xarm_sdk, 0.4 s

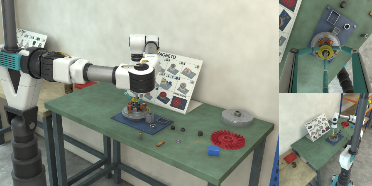R 416 -382 112, 0 0 -100, -99 13 0, 51, tips 0 -30 199, 28 17 199, -28 17 199. Base. Camera -921 -1222 791, 79 49 -38, 53 -85 1
arm.set_servo_cartesian([416.3, -382.2, 112.1, 179.9, -0.2, -97.7])
arm.set_gripper_position(248)
arm.move_thumb(0.0, -30.5, 198.8)
arm.move_index(28.0, 16.7, 199.0)
arm.move_middle(-28.2, 16.6, 199.0)
base.move(0.0, 0.0, 0.0)

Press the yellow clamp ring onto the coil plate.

arm.set_servo_cartesian([417.3, -381.4, 104.7, 180.1, -0.1, -97.8])
arm.set_gripper_position(177)
arm.move_thumb(0.0, -20.2, 196.7)
arm.move_index(14.6, 8.6, 195.4)
arm.move_middle(-14.5, 8.7, 195.2)
base.move(0.1, -0.1, 0.0)
